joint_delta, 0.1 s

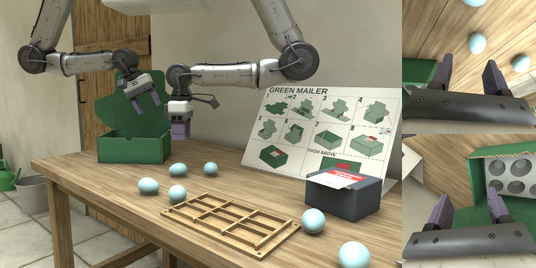R joints -8 41 -93 135 -8 -69 -97, -31 -58 196, -6 42 -91, 12 -90 -42, 58. L joints 2 33 -85 123 5 -90 -3, 82 90 124, -1 0 -100, 100 3 -1, 52. Torso joints 602. Base. Camera 938 347 291, -96 -22 -18, -22 97 0

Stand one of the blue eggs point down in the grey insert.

R508458493460516612501500 L565479538453582513436500 B500500500
